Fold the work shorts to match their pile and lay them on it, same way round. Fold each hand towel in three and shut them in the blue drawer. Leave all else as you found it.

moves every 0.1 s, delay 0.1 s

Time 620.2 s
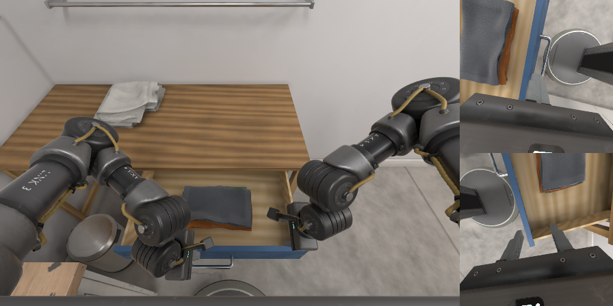C552 R540657301486598517500482598055e592566328 L475667287524596517500517402000e422588325 E500552

hold
hold
hold
hold
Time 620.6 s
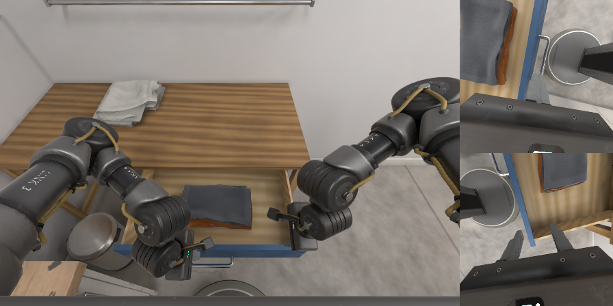C552 R540658299486598517500483599055e592566326 L475668285524596516500516401000e422587323 E500552

hold
hold
hold
L503504496
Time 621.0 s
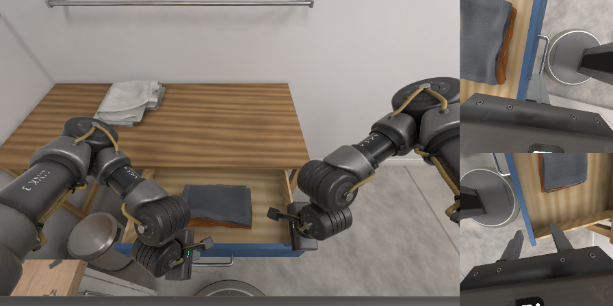C552 R540658300486598517500483599055e592566327 L475668286524596516500517401000e422588324 E500552

L505509489
L509516484
L510521483
L511524484
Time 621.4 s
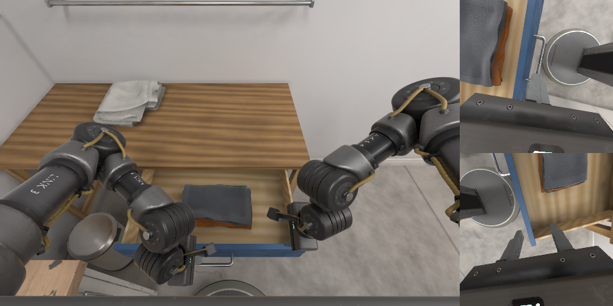C552 R540657300486598517500483599055e592566327 L478672282524596516500517401000e428595321 E500552

L509525486
L509526490
L508526494
L506526498
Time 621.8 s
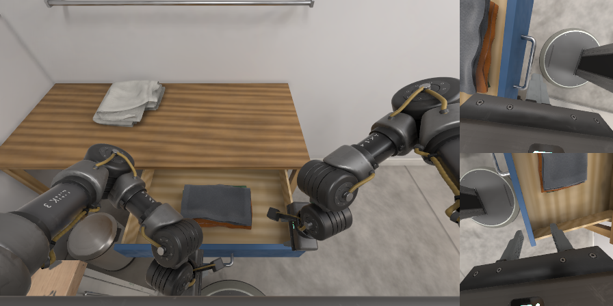C552 R540657300486598517500483599055e592566327 L482682277524596516500517401000e425606314 E500552

L506527500e475517483
L505529503e479513486
L504528505e485509490
L503523506e490506493
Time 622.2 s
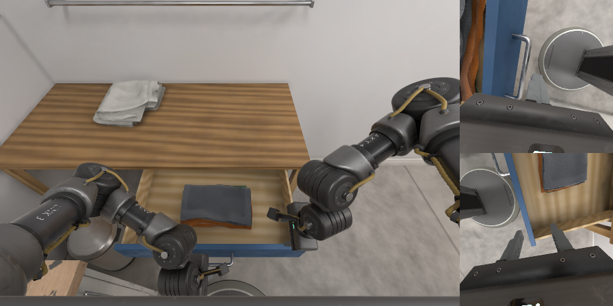C552 R540658300486598517500483599055e593566327 L484694277524596516500517401000e417612308 E500552

L502516506e495502497
L501509504
hold
hold
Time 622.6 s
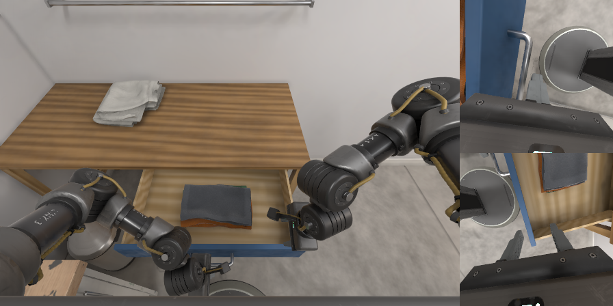C552 R540657300486598517500483599055e592566327 L485700279524596516500517401000e416612307 E500552

hold
hold
L500500504501500500500
L501500509502500500500
L501500516503500499500
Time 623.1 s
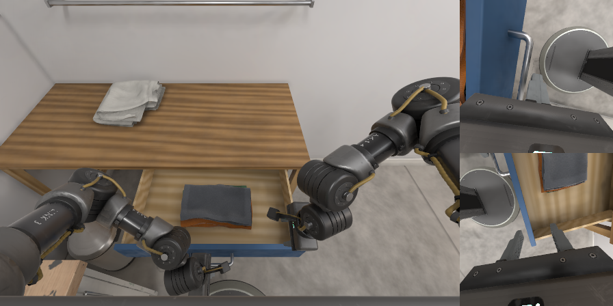C552 R540657300486598517500483599055e592566327 L485700280524596517500518402000e416612308 E500552

L501500521503500499500e493496501
L500500525504500500500e489499498
L500500528505500500500
L500500528505500500500
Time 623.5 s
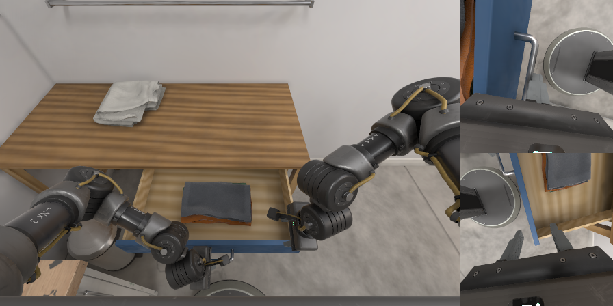C552 R540657300486598517500483599055e592566327 L485700287525595521499521402000e413611308 E500552

L500500529505499500500
L500500528505499500500
L500500528505499500500
L500500527504500500500
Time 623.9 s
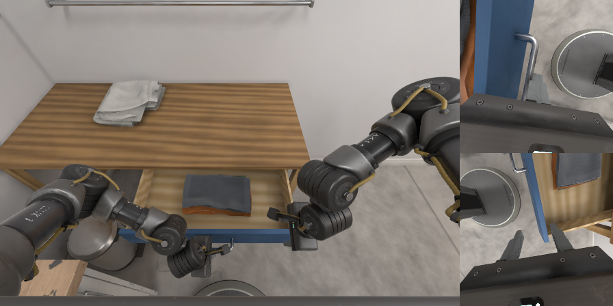C552 R540657300486598517500483599055e592566327 L485700297525593526500527404000e412609309 E500552

L500500528504500500500e502491508
L500501529505500501500e503491508
L500501528505500501500e503492506
L500501527505500500500e502493505
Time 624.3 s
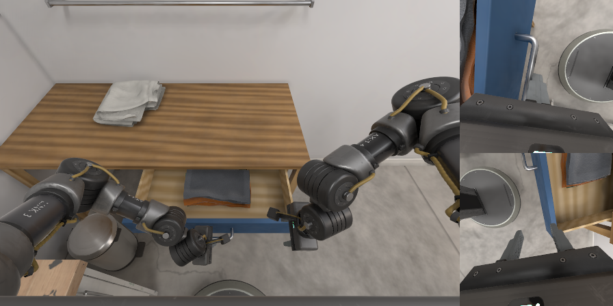C552 R540657300486598517500483599055e592566327 L485700306525592531499532405000e412606312 E500552

L500501527505500500500
L500501528505500500500
L500501529504499500500
L500501528505499500500
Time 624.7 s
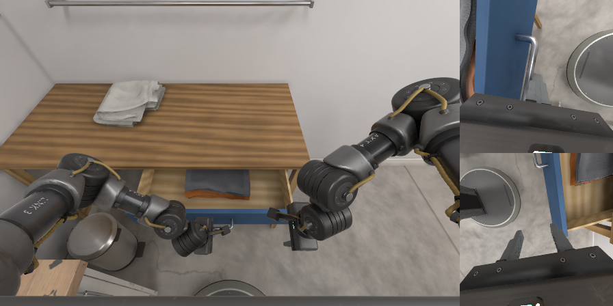C552 R540658300486598517500483599055e592566327 L485700315525590536499538407000e413604313 E500552

L500501528505499500500
L500501527506500500500
L500500528506500500500e498502498
L500500527507500500500e498503498
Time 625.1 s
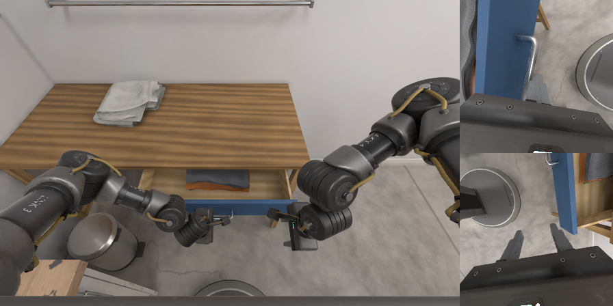C552 R540658300486598517500483599055e592566327 L485701325525587542500544410000e413604314 E500552

L500501528507500500500
L500501528507500500500
L500501528506499500500
L500500528506499500500e503501499
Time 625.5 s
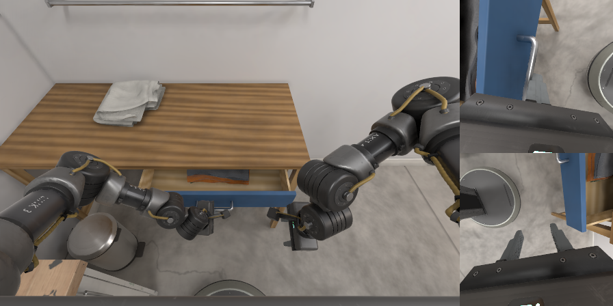C552 R540657300486598517500483599055e592566327 L485701334525583549499551414000e414604314 E500552

L500500527506500500500e501505497
L500500528506500500500e502504498
L500500527506500500500
L500500527505500500500
